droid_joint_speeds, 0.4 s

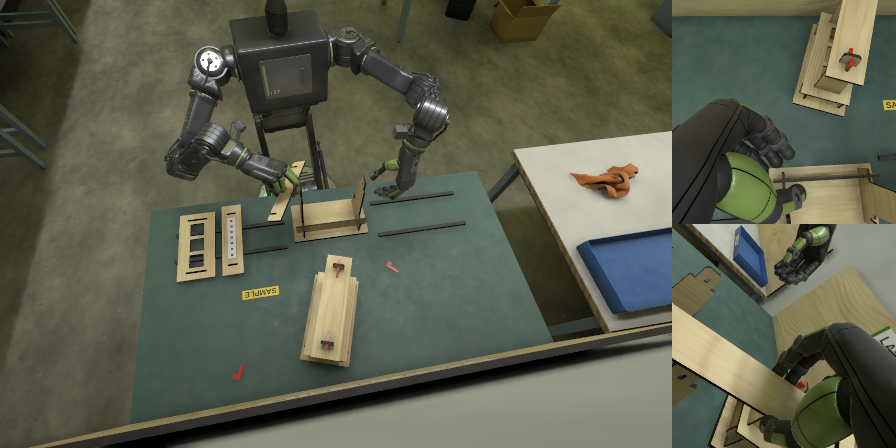R joints 55 32 -24 111 72 -80 -19, 507 -97 312, 37 22 -90, 34 87 35, 36, tips 15 21 124, 24 72 125, 6 72 125, -10 43 56, -22 42 51. L joints 89 34 -55 72 86 -97 62, 567 148 345, -33 -56 -76, -87 -13 47, 24, tips 15 -27 124, 20 -67 125, 4 -66 125, -13 -66 122, -28 -69 109. Torso joints 441. Base. Camera 987 -120 1050, -42 16 -89, 28 96 4

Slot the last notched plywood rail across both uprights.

[0.23, -0.32, -0.15, 0.15, -0.65, 0.11, 0.53, 0.78, 0.000, 0.000, 0.000, 0.000, 0.000, 0.000, 0.000, 0.000, 0.000, 0.000, 0.000, 0.000, 0.000, 0.000, 0.000, 0.00, 0.00, 0.00, 0.00, 0.00, 0.00, 0.00, 0.75, 0.000, 0.000, 0.000, 0.000, 0.000, 0.000, 0.000, 0.000, 0.000, 0.000, 0.000, 0.000, 0.000, 0.000, 0.000, -0.002, 0.000, 0.000, 0.000]
